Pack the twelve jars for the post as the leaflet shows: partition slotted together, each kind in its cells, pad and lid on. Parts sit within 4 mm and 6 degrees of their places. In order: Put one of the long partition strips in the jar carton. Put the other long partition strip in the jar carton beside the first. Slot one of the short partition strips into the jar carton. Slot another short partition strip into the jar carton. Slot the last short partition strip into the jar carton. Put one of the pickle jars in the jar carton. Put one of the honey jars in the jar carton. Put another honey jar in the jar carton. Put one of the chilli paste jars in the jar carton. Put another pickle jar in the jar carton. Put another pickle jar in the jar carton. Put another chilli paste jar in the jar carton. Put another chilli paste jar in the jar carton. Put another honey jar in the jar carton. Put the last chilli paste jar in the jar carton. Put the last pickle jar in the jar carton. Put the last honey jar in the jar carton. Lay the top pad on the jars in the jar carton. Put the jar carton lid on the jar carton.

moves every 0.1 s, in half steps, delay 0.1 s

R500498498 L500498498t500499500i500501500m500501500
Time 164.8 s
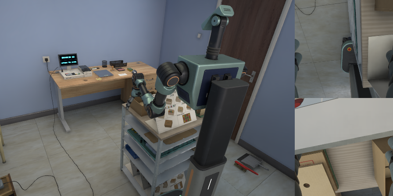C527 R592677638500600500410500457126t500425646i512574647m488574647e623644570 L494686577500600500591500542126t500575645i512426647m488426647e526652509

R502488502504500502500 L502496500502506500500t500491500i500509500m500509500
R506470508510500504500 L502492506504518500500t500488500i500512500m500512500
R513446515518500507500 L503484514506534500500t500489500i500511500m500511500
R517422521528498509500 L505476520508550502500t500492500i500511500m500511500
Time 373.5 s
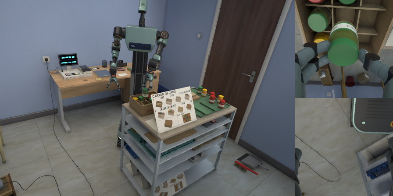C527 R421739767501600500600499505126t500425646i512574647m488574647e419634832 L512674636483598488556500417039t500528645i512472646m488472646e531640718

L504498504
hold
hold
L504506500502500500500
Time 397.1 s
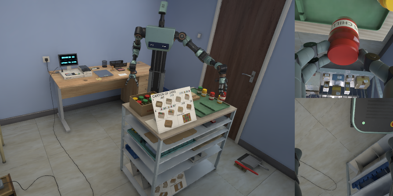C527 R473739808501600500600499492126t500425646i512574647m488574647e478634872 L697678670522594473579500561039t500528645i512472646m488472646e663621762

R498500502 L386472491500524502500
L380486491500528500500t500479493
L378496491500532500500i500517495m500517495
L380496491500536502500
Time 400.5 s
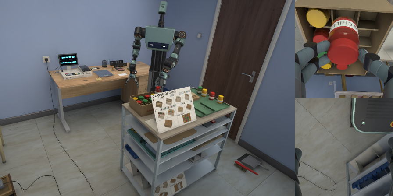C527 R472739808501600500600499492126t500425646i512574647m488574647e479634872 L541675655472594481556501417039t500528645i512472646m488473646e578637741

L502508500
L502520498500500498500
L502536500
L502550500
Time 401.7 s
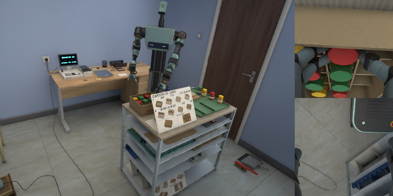C527 R472739808501600500600499492126t500425646i512574647m488574647e479634872 L542701654472594481556500417039t500529645i512472646m488472647e580639742

Lt500502500i500498500m500498500
Lt500502500i500497500m500497500
hold
Lt500501500i500497500
hold
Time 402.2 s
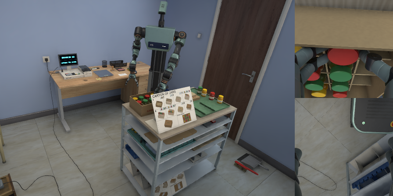C527 R472739808501600500600499492126t500425646i512574647m488574647e479634872 L542702654472594481556500417045t500531645i512470646m488469647e580638741

hold
Li500497500
hold
hold
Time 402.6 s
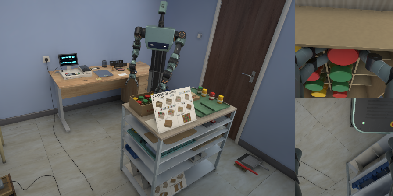C527 R472739808501600500600499492126t500425646i512574647m488574647e479634872 L542702654472594481556500417046t500532645i512468646m488469647e580638741

L500484502
L500466502t500504500i500494500m500496500
L504446502t500505500m500495500
L510436504t500505500i500497500
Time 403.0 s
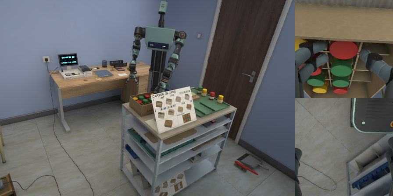C527 R472739808501600500600499492126t500425646i512574647m488574647e479634872 L542695655472594481556500417052t500534645i512464646m488466647e579639742

L534446509500498500500m500497500
L561464516502494498500
L587482524502492496500
L607494528502488496500
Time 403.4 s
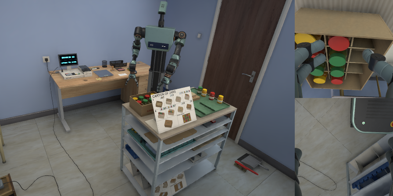C527 R472739808501600500600499492126t500425646i512574647m488574647e478634872 L553687658475595481560500420057t500537645i512463646m488464647e585644746

L617500531502486496500
L615498529502486494500
L613498529504484494500
L613498529504482494500
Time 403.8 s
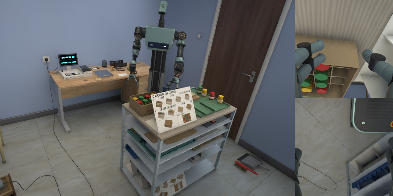C527 R473739808501600500600499492126t500425646i512574647m488574647e478634872 L579687664480596480568499427057t500537645i512463646m488464647e602649752

L615500531504480492500
L613500531504480492500
L611498531504480494500
L615498531506478494500
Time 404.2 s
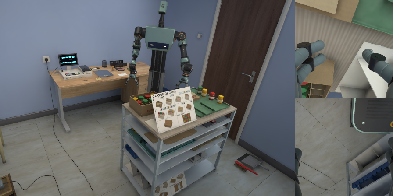C527 R472739808501600500600499492126t500425646i512574647m488574647e478634872 L604687670488597480579497438057t500537645i512463646m488464647e622649758

L613498529506478494500
L613498529506478492500
L611498529506478494500
L613498531506478494500
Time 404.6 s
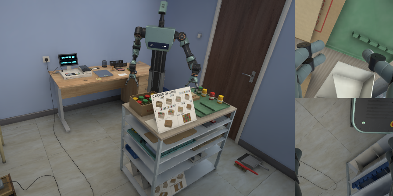C527 R473739808501600500600499492126t500425646i512574647m488574647e478634872 L629687676496599484588496452057t500537645i512463646m488464647e642643763

L615498531506478494500
L613498529506478494500
L611496529506480494500
L611498529508480494500
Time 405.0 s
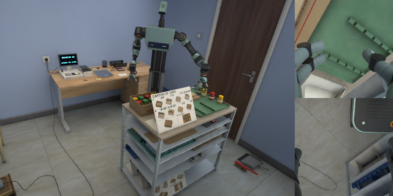C527 R473739808501600500600499492126t500425646i512574647m488574647e478634872 L655687682502599488594494467057t500537645i512463646m488464647e658631769

L609498528506482496500
L611498529506482496500
L613496529506482496500
L613496529506484496500
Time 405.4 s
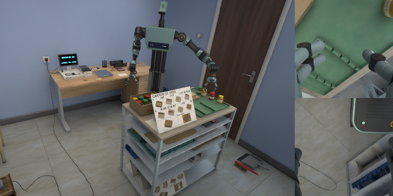C527 R473739808501600500600499492126t500425646i512574647m488574647e478634872 L680687689506600494598493480057t500537645i512463646m488464647e667621771

L611498529504486496500
L607500526504486496500
L597512524504488496500
L579526521502492498500
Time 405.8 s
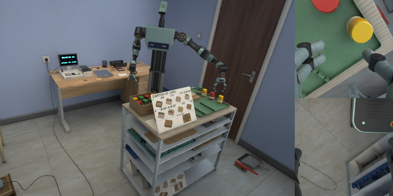C527 R473739808501600500600499492126t500425646i512574647m488574647e478634872 L704688694508600498599492490057t500537645i512463646m488464647e668617767

L543536514502496498500
L518536507
L502522500
hold
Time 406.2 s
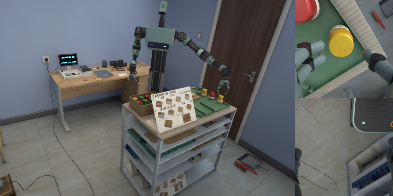C527 R473739808501600500600499492126t500425646i512574647m488574647e478634872 L710695696508600500599492492057t500537645i512463646m488464647e664619762

hold
hold
hold
hold
L494498502
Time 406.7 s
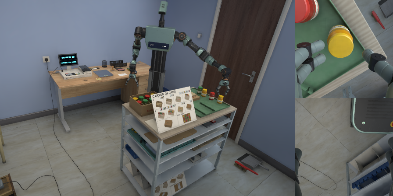C527 R473739808501600500600499492126t500425646i512574647m488574647e479634872 L710696696509600500599491492057t500537645i512463646m488464647e664620762

L492496502
hold
hold
hold
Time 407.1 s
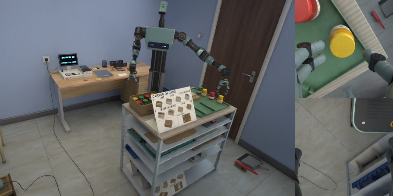C527 R473739808501600500600499492126t500425646i512574647m488574647e479634872 L709695696509600500599491492057t500537645i512463646m488464647e664620763

L498498500
L498506500t500498500i500501500m500501500
L500524498t500494500i500504500m500504500
L500534498t500499500i500500501m500501500
L498532500t500493499i500506499m500506499
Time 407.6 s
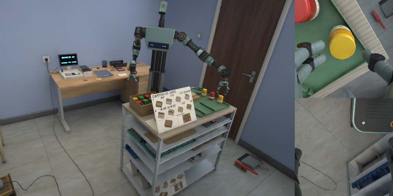C527 R473739808501600500600499492126t500425646i512574647m488574647e479634872 L710699696508600500599492492052t500534645i512465646m488465647e662621759

L498522502t500500501i500502500m500502500
L498510502t500495500i500504500m500504500
Lt500502501i500500501m500499501
Lt500502500m500499500
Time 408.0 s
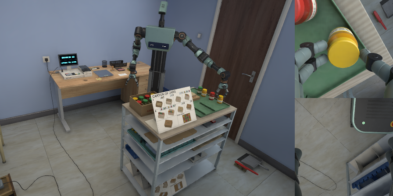C527 R473739808501600500600499492126t500425646i512574647m488574647e479634872 L710704696508600500599492492046t500531645i512468646m488469646e660622757

Lt500495500i500505500m500505500
Lt500495500m500505500
Lt500495500i500506500m500505500
Lt500497499i500503499
Lt500486496i500510497m500510497
Lt500477492i500517495m500517495
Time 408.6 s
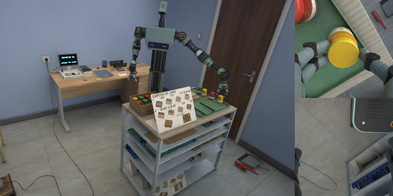C527 R473739808501600500600499492126t500425646i512574647m488574647e479634872 L710704696508600500599492492040t500528645i512472646m488472646e660622758

L498490500t500476491i500518495m500518495
L498474500i500518495m500518495
L498452502t500478492
L498426504
L498406504
